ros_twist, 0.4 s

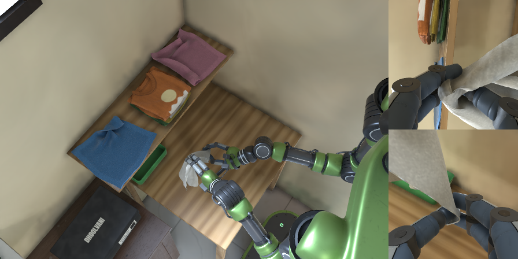R 563 -16 994, 95 19 -25, 29 -84 46, 0, tips 0 -3 146, 12 4 147, -12 3 147. L 553 101 1147, 95 -26 -15, -16 0 -99, 0, tips 0 8 144, 12 1 146, -12 -2 146. Base. Camera 187 497 2493, 29 -34 -90, -81 -58 -4

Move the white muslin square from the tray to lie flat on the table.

right_twist: {linear: {x: 0.002, y: -0.085, z: 0.043}, angular: {x: -0.51, y: -0.15, z: 0.15}}
right_gripper: {position: 0.000}
right_thumb: {thumb_x: 0.000, thumb_y: 0.000, thumb_z: 0.000}
right_index: {index_x: 0.000, index_y: 0.000, index_z: 0.000}
right_middle: {middle_x: 0.000, middle_y: 0.000, middle_z: 0.000}
left_twist: {linear: {x: 0.008, y: -0.017, z: -0.024}, angular: {x: 0.01, y: 0.03, z: 0.00}}
left_gripper: {position: 0.000}
left_thumb: {thumb_x: 0.000, thumb_y: 0.000, thumb_z: 0.000}
left_index: {index_x: 0.000, index_y: 0.000, index_z: 0.000}
left_middle: {middle_x: 0.000, middle_y: 0.000, middle_z: 0.000}
cmd_vel: {linear: {x: 0.000, y: 0.000}, angular: {z: 0.000}}
